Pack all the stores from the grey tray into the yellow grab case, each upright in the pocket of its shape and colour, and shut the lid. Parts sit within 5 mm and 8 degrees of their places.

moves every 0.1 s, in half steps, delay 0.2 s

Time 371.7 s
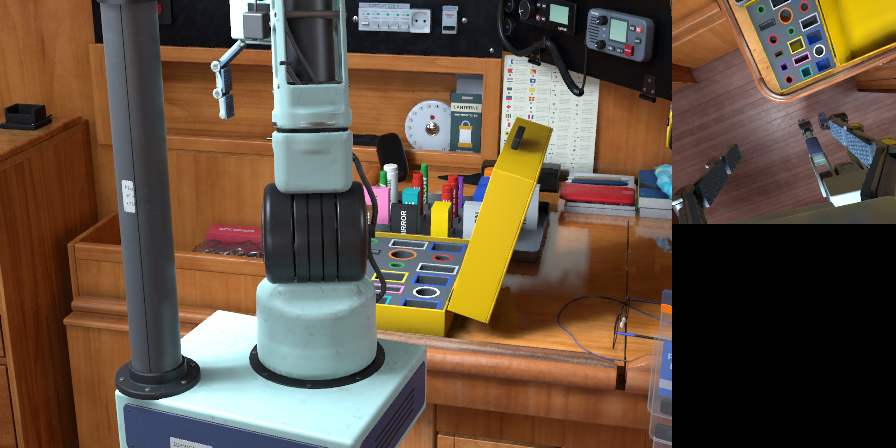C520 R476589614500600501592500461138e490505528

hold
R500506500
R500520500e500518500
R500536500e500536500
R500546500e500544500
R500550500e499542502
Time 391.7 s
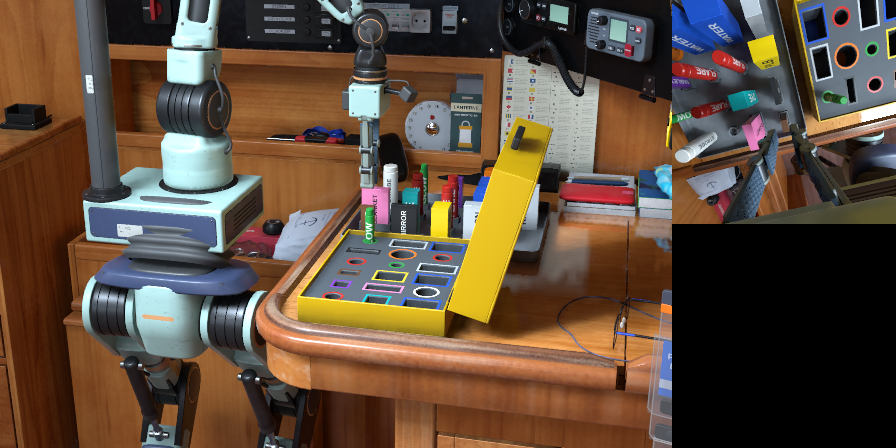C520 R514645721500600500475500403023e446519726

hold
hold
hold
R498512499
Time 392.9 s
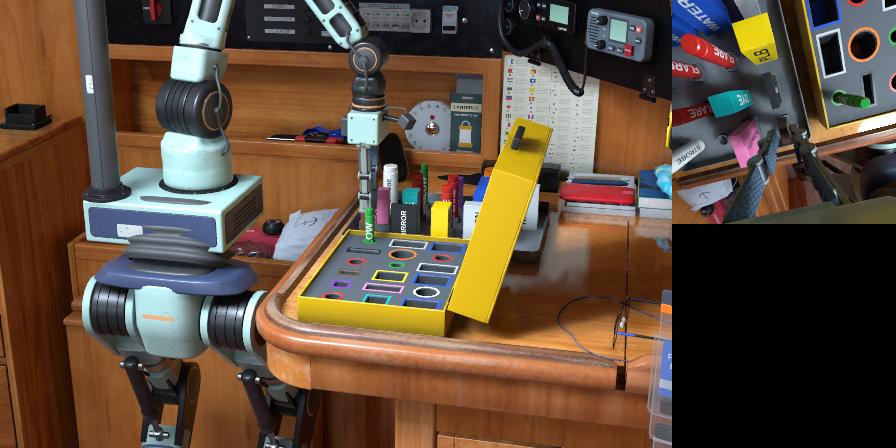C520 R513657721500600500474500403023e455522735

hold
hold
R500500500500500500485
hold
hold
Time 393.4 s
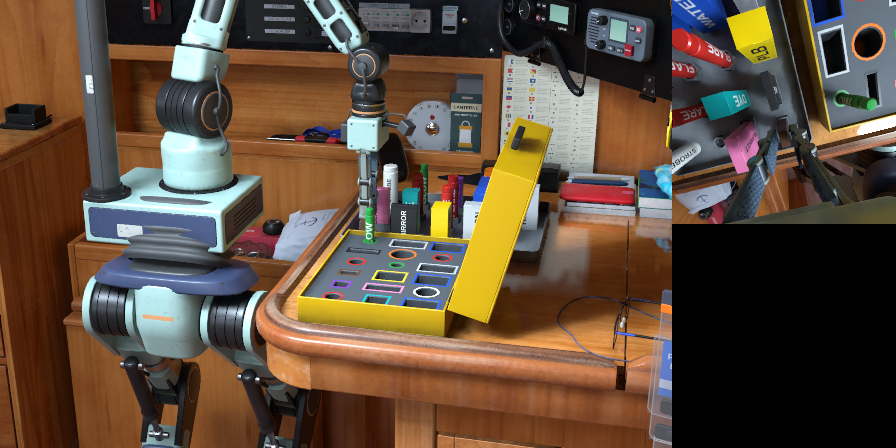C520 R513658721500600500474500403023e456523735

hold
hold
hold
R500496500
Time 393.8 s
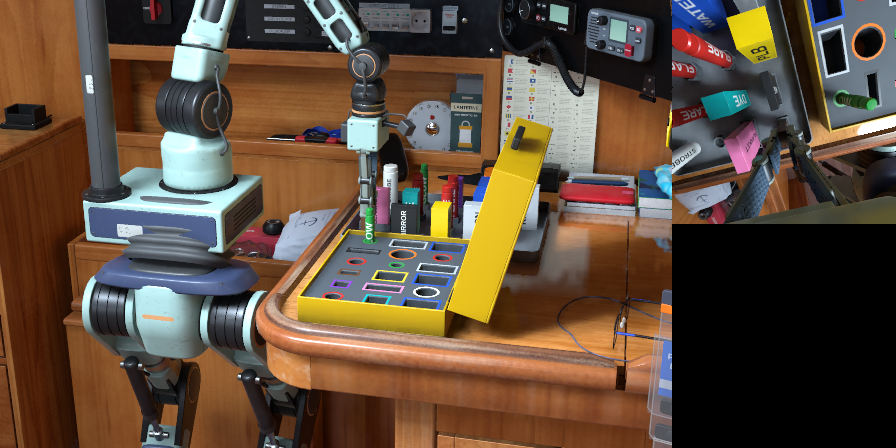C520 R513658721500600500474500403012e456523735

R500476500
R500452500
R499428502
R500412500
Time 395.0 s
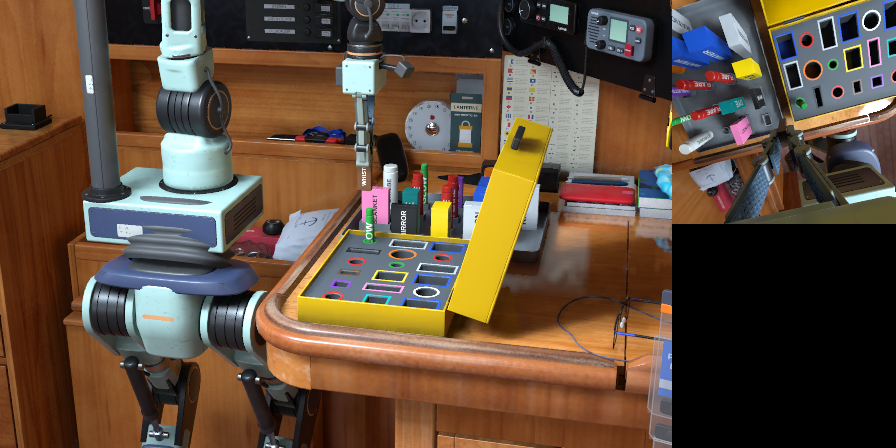C520 R510629702500600501474501404012e432518696

R487514400e499504484
R486514402e501506476
R488516403e502508465
R490518403
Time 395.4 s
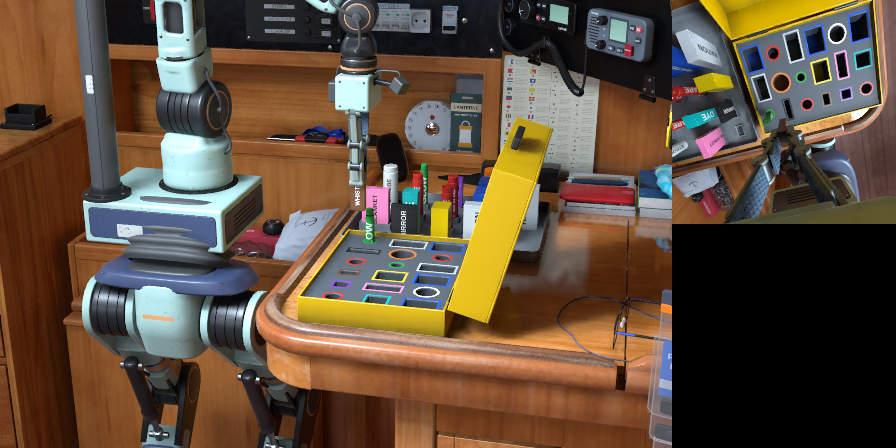C520 R506632677500600501474501403012e431520692

R489522410
R491526424
R494534457
R497540483
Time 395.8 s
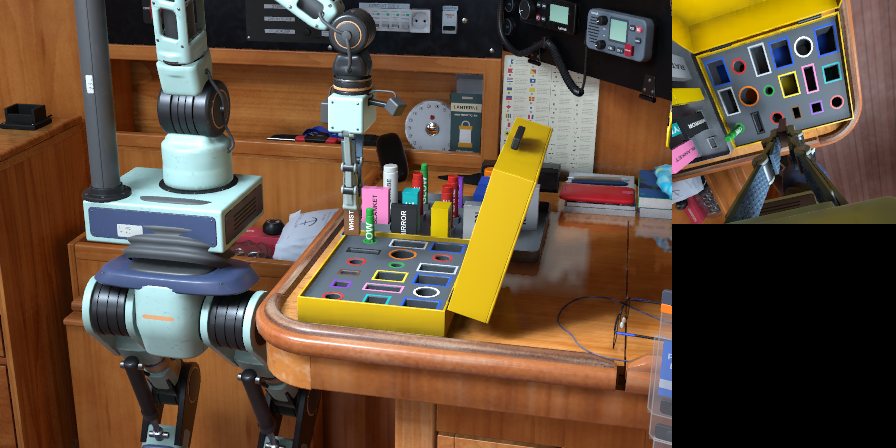C520 R504636660500600501474501403012e431523680

R501532498
R502520501
hold
R500502500
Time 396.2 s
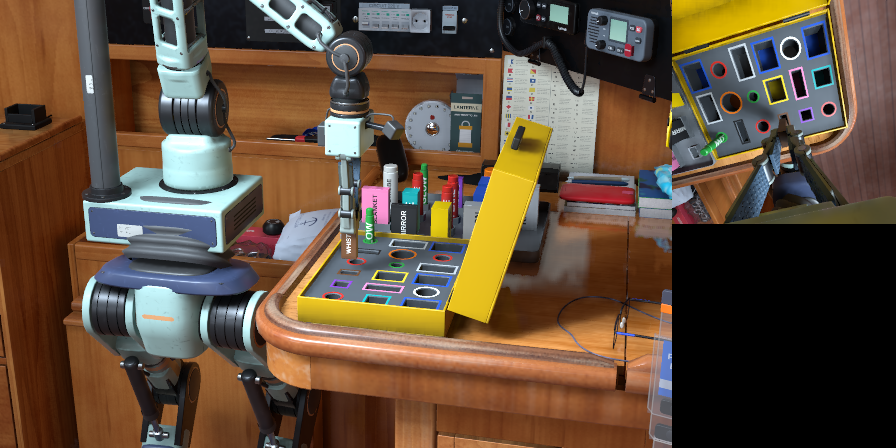C520 R503644656500600500474500403012e433526675

hold
hold
R497504501
R494510499500498500500
R496518500
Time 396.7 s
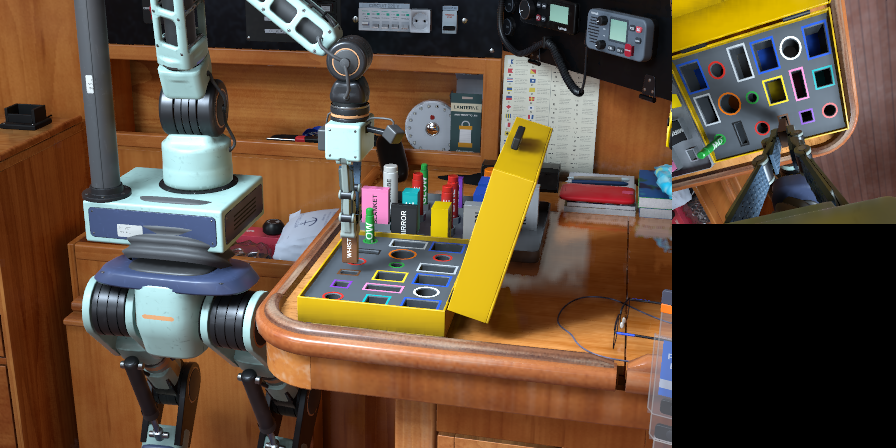C520 R503644656500600500474500403012e433526675

R498524499
R502530501
R500534500
R500536500
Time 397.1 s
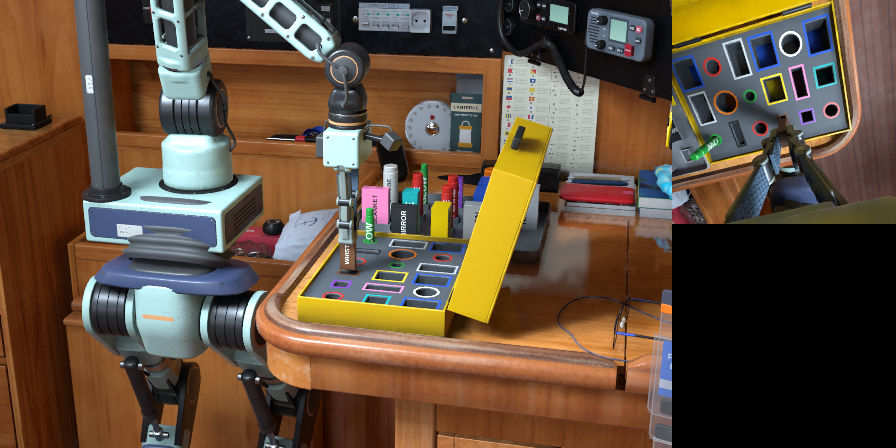C520 R502650656500600500475500403012e434527671

R500534500
R500526500
R500518500
hold
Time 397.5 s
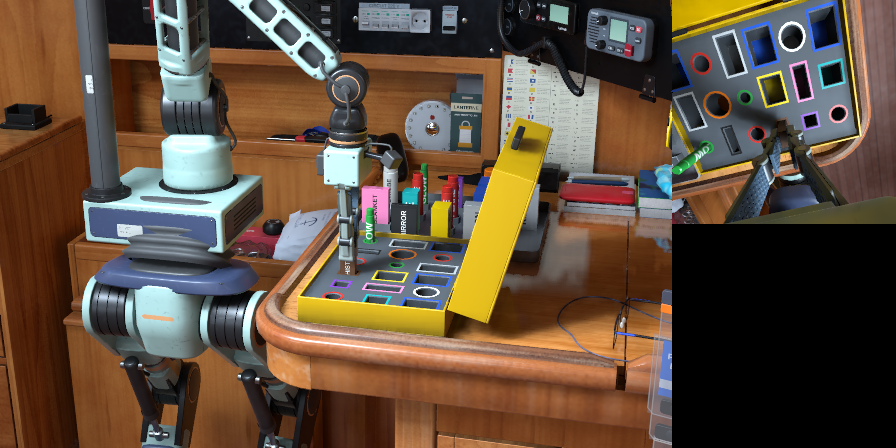C520 R502656656500600500475500403012e437530667

R500502500
hold
hold
R500500500500500500510
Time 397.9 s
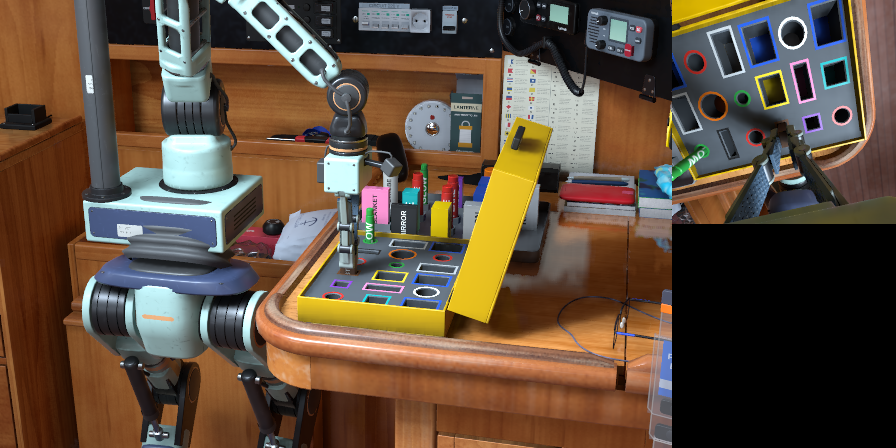C520 R502658656500600500475500403012e437530666

R500500500500500500505
hold
hold
R500496500
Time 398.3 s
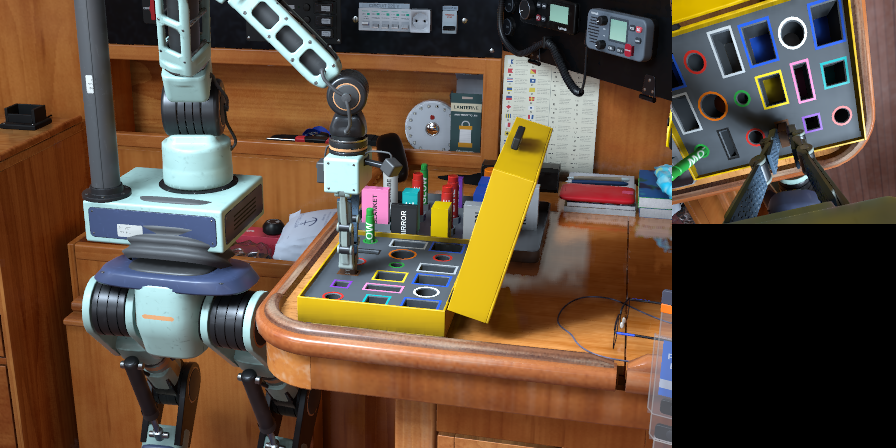C520 R502658656500600500475500403017e437530666

R500476500
R501454503
R506434514
R514424531500500500504
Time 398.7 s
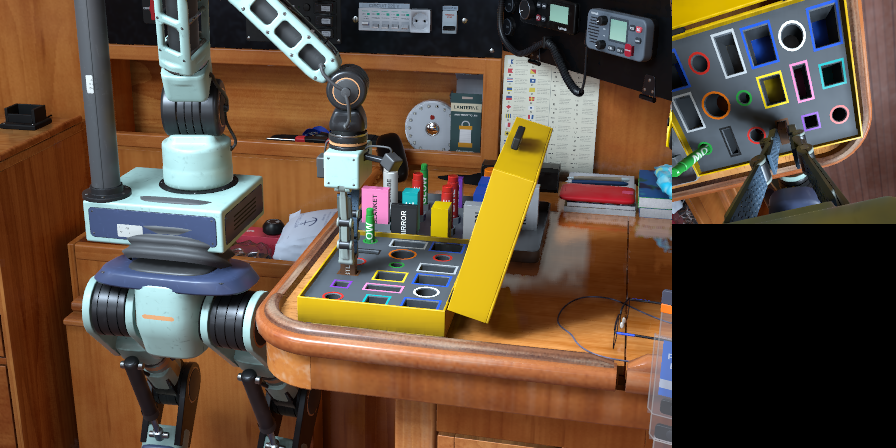C520 R502653656500600500475500403017e435528670

R524434554
R533454574
R539470584
R539482588
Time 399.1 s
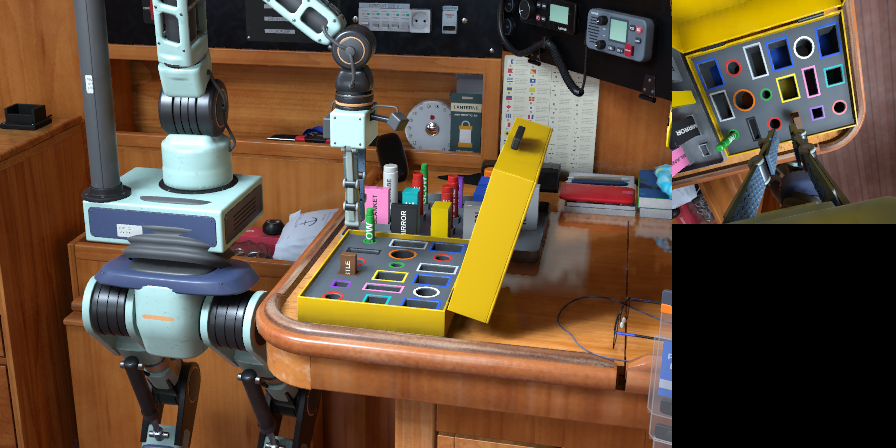C520 R509638669500600499475499403021e434523682

R540492591
R541494589
R541494589
R539496588
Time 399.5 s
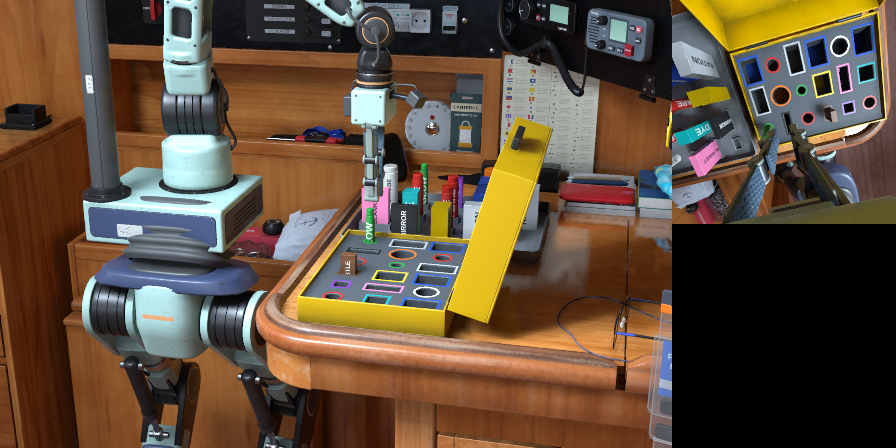C520 R518636689500600499475499403021e441521687

R540496591
R539498588
R537504583
R533512570
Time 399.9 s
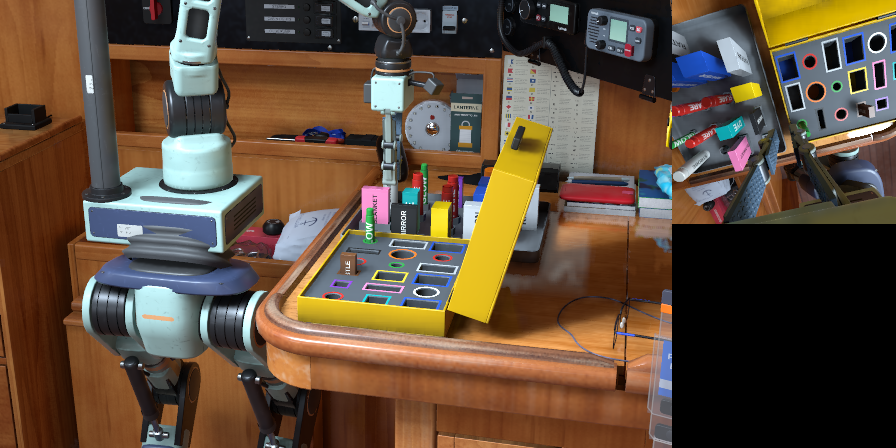C520 R525635706499600499475499403021e451523688

R521524544
R507536517
R501532503501502498500
R500522500
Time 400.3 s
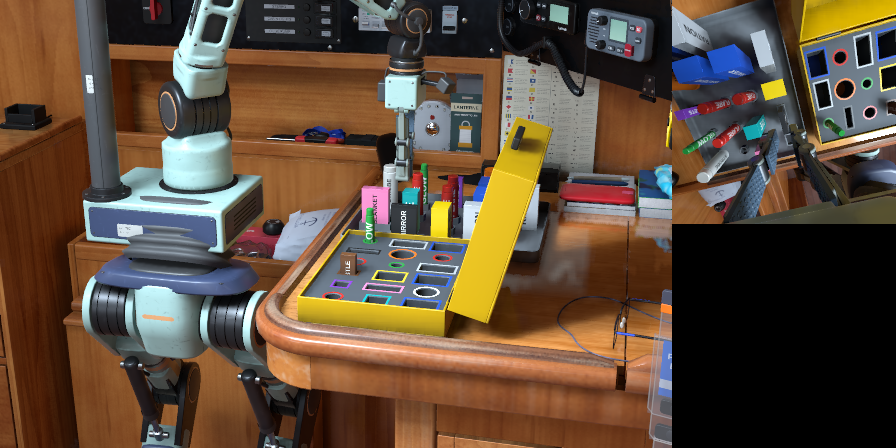C520 R530641717499600500474500403021e461526686

R500510500
hold
hold
hold
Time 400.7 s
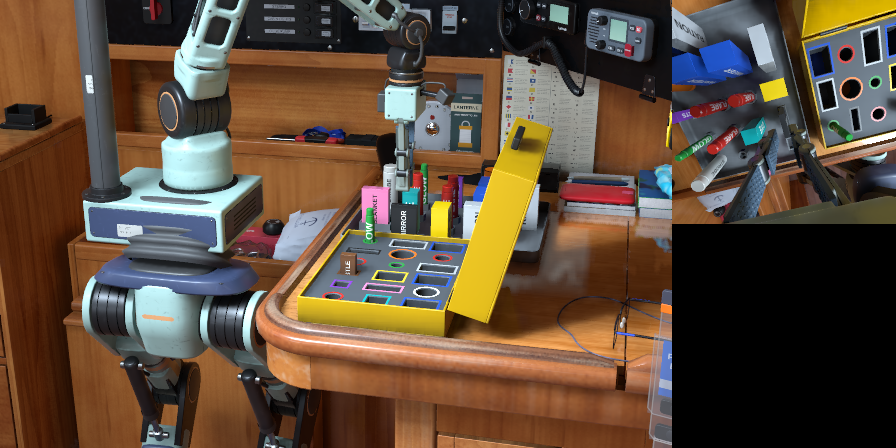C520 R530643717500600500474500403021e462527686

hold
R501512498
R502526496
R501534498
R500534500
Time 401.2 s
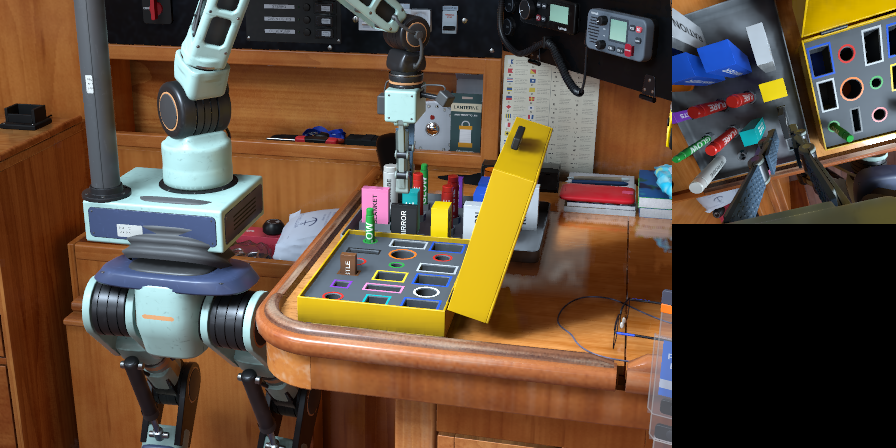C520 R530646716500600500474500403021e464528685

R500534500
R500534500
R500528500
R500520500
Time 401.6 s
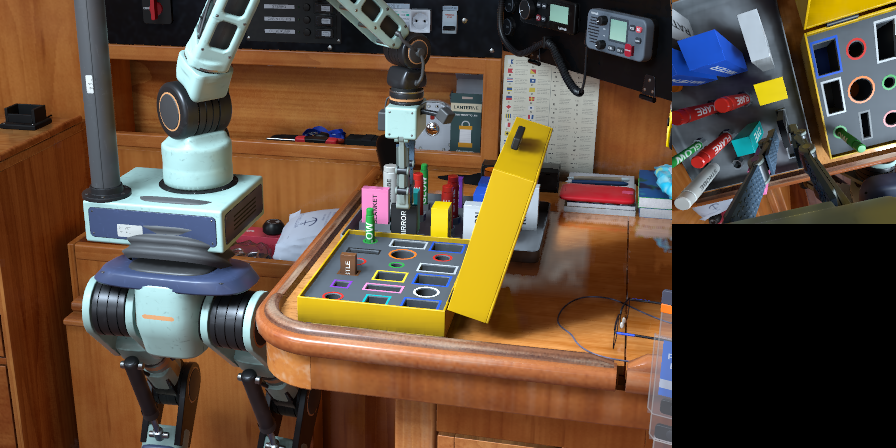C520 R530655716500600500474500403021e469531683

R500512500
hold
hold
R500500500500500500486
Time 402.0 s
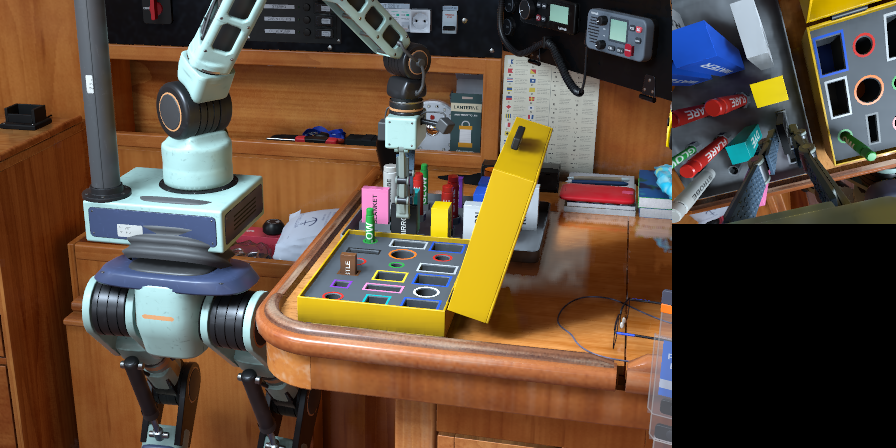C520 R530657716500600500474500403021e471532682

hold
hold
hold
hold
hold
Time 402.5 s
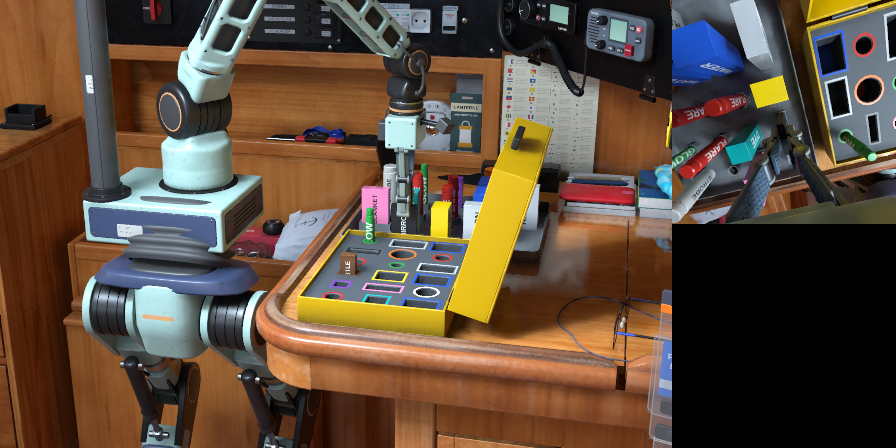C520 R530657716500600500474500403010e471532682

R500496500
R500476500
R498452499
R495432493e449472517
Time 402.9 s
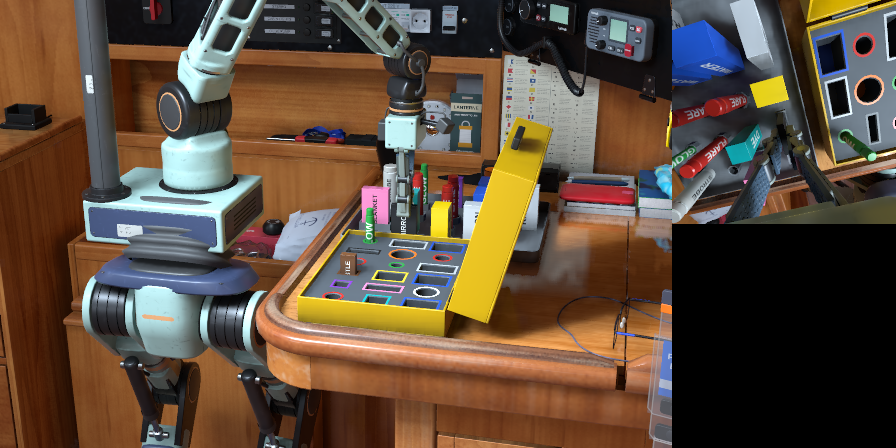C520 R530656716500600500474500403010e469531683

R491422482e438468523
R481424466
R470436452
R465446440
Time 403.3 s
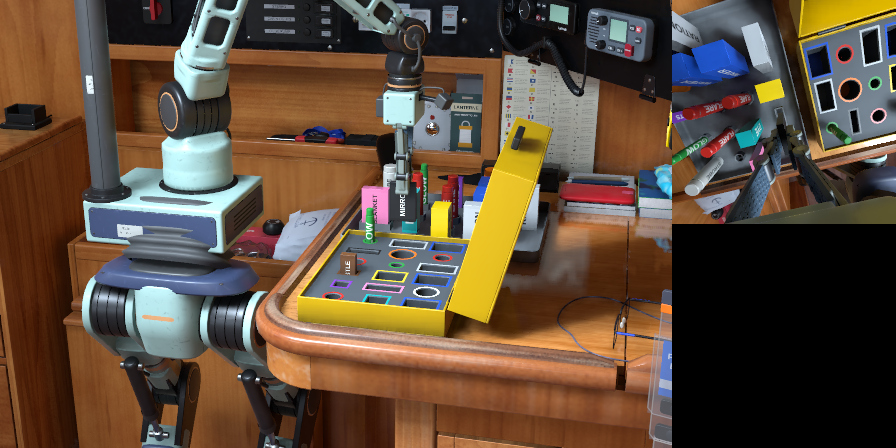C520 R529641713501600500474500403010e456524687

R461458434
R461468434
R463478439
R463488435
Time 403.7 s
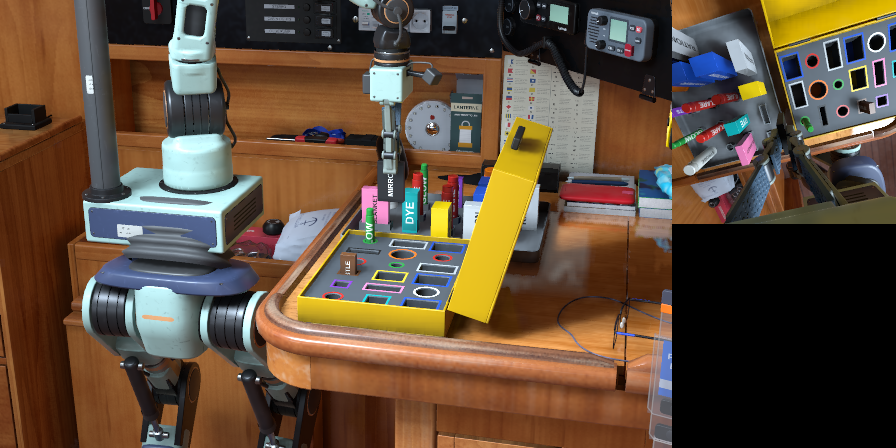C520 R521630700501600500474500403010e441519695

R459500429
R461522434
R472548453500500500500e499506470
R486560478
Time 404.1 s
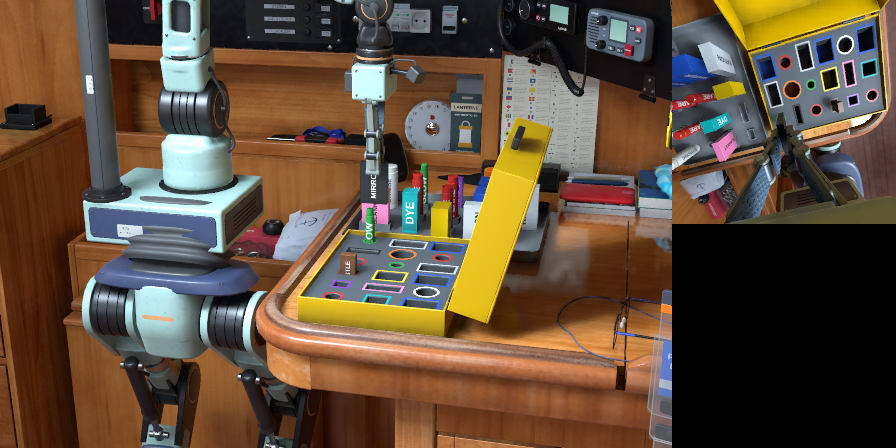C520 R511629684500600500474500403010e434519694

R495556491
R499540497
R501526498
R501516498
